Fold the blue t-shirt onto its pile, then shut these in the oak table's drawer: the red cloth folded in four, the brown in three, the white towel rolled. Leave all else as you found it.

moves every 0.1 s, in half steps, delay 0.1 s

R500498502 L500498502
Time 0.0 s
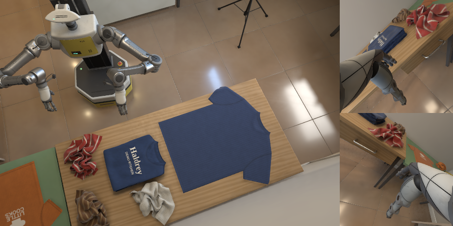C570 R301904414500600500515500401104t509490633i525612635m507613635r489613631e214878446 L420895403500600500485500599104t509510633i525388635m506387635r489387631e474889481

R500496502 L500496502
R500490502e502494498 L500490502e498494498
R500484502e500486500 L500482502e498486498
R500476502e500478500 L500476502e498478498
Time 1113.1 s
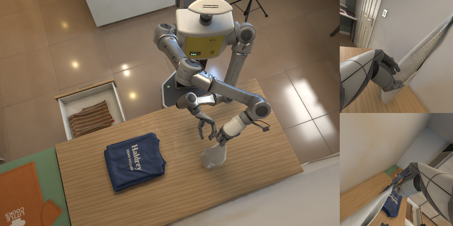C570 R561783315471594482421465450000t520557630i529560636m506549631r489552632e522748387 L553841334496544410400500505027t515471634i525428635m507427635r489427632e592867412

Rt501519489
Rt501519489
Rt501519489
R500498504t501519489
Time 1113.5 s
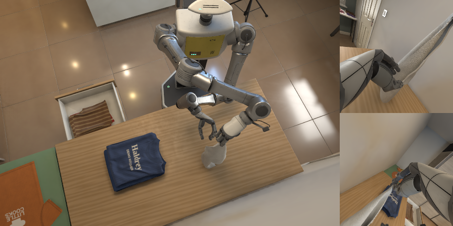C570 R562783315471594482421465450000t520557630i529560636m506549631r489552632e522748387 L553841334496544410400500505027t515471634i525428635m507427635r489427632e592867412

Rt501519489
Rt501519489
Rt501519489
Rt501519489
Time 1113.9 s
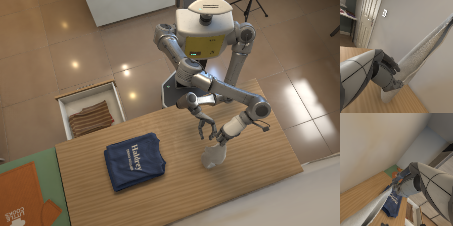C570 R562783315471594482421465450000t520557630i529560636m506549631r489552632e522748387 L553841334496544410400500505027t515471634i525428635m507427635r489427632e592867412

Rt501519489
Rt501519489
Rt501519489
Rt501519489
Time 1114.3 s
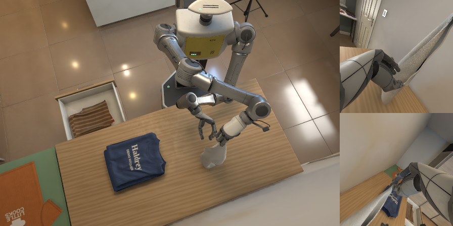C570 R562783315471594482421465450000t520557630i529560636m506549631r489552632e522748387 L553841334496544410400500505027t515471634i525428635m507427635r489427632e592867412

Rt501519489
Rt501519489
Rt501519489
Rt501519489
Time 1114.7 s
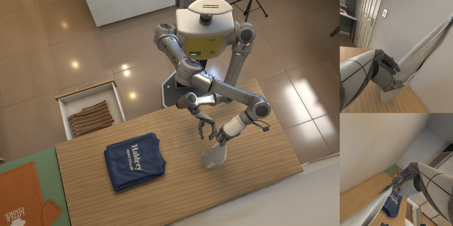C570 R562783315471594482421465450000t520557630i529560636m506549631r489552632e522748387 L553841334496544410400500505027t515471634i525428635m507427635r489427632e592867412

Rt501519489
Rt501519489
Rt501519489
Rt501519489
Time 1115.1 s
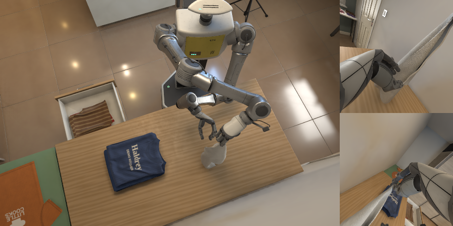C570 R562783315471594482421465450000t520557630i529560636m506549631r489552632e522748387 L553841334496544410400500505027t515471634i525428635m507427635r489427632e592867412

Rt501519489
Rt501519489
Rt501519489
Rt501519489
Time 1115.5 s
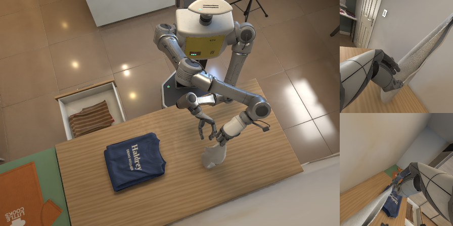C570 R562783315471594482421465450000t520557630i529560636m506549631r489552632e522748387 L553841334496544410400500505027t515471634i525428635m507427635r489427632e592867412

Rt501519489
Rt501519489
Rt501519489
Rt501519489
Rt501519489
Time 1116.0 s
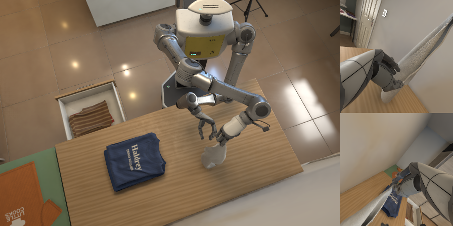C570 R562783315471594482421465450000t520557630i529560636m506549631r489552632e522748387 L553841334496544410400500505027t515471634i525428635m507427635r489427632e592867412

Rt501519489
Rt501519489
Rt501519489
Rt501519489
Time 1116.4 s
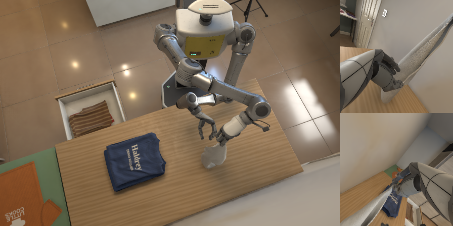C570 R562783315471594482421465450000t520557630i529560636m506549631r489552632e522748387 L553841334496544410400500505027t515471634i525428635m507427635r489427632e592867412

Rt501519489
Rt501519489
Rt501519489
Rt501519489 L500500502498500500500i500501500m500501500r500501500
Rt501519489 L498504496494502499500
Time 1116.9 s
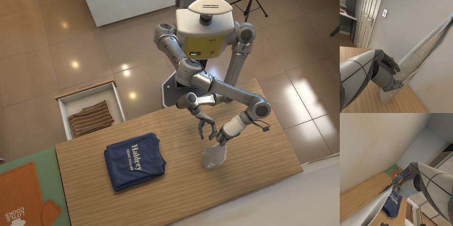C570 R562783315471594482421465450000t520557630i529560636m506549631r489552632e522748387 L553841334496544410400500505027t515471634i525428635m507427635r489427632e592867412

Rt501519489 L497508488490502501500e519498492
Rt501519489 L498510484488502501500t500499500e524494487
Rt501519489 L496512483488504501500e521496490
Rt501519489 L496512483490504501500e512502501
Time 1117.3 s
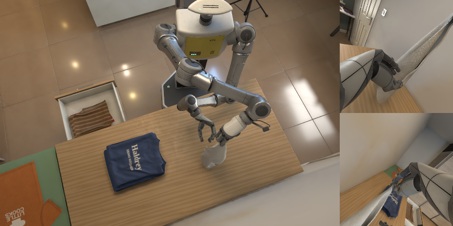C570 R562783315471594482421465450000t520557630i529560636m506549631r489552632e522748387 L553843330494537407400500506026t515471634i525428635m506428635r489428632e596867411

Rt501519489 L498510486490502501500e503506506
Rt501519489 L498510486488502501500
Rt501519489 L496510485490502501500
Rt501519489 L493504487494502501500
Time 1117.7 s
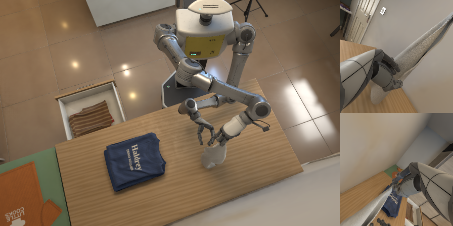C570 R562783315471594482421465450000t520557630i529560636m506549631r489552632e522748387 L552846326493529405400500508025t515470634i525428635m506428635r489428632e598868412

Rt501519489 L493500491
Rt501519489 L491500493e497490490
Rt501519489 L491500493e500486486
Rt501519489 L493500491
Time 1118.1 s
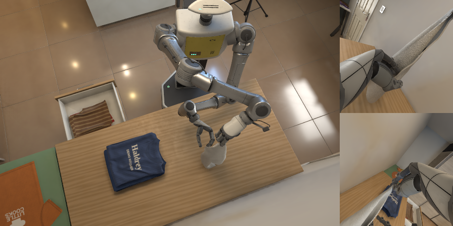C570 R562783315471594482421465450000t520557630i529560636m506549631r489552632e522748387 L550847323492528404400500508025t515470634i525428635m506428635r489428632e597867411

Rt501519489 L493500491
Rt501519489 L491500491e495488489
Rt501519489 L491500493e500486486
Rt501519489
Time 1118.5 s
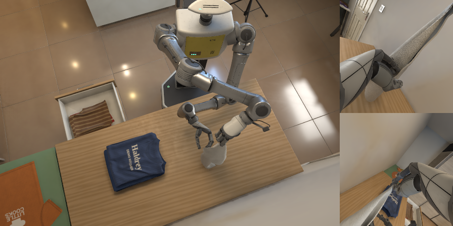C570 R562783315471594482421465450000t520557630i529560636m506549631r489552632e522748387 L548847321492528404400500509025t515470634i525428635m506428635r489428632e596865409

Rt501519489
Rt501519489
Rt501519489
Rt501519489
Rt501519489
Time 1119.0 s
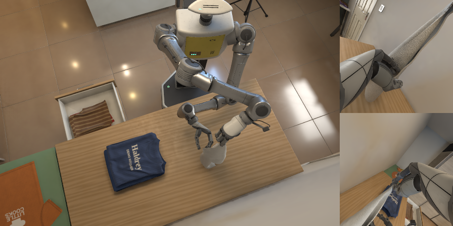C570 R562783315471594482421465450000t520557630i529560636m506549631r489552632e522748387 L548847320492528404400500509025t515470634i525428635m506428635r489428632e596864408

Rt501519489
Rt501519489
Rt501519489
Rt501519489
Rt501519489
Rt501519489 L502502502498506500500
Rt501519489 L503506504498510500500e514516514
Rt501519489 L505506505498510500500
